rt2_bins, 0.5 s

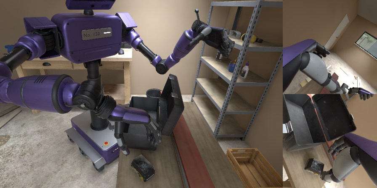R 895 -324 163, 33 -1 -94, 29 95 9, 99, tips 26 19 218, 37 145 220, 7 145 219, -22 146 213, -48 149 192. L 902 242 533, 16 -93 -32, -99 -14 -6, 168, tips 26 18 216, 37 -182 218, 7 -183 219, -22 -184 213, -49 -181 180. Camera 1257 -712 733, -59 64 -49, 73 68 2

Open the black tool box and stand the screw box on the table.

0 88 126 178 161 115 77 85 128 122 128 128 134 128 128 133 128 128 134 128 128 133 128 128 128 128 128 128 128 0 128 128 128 128 128 128 128 128 128 128 128 128 128 128 128
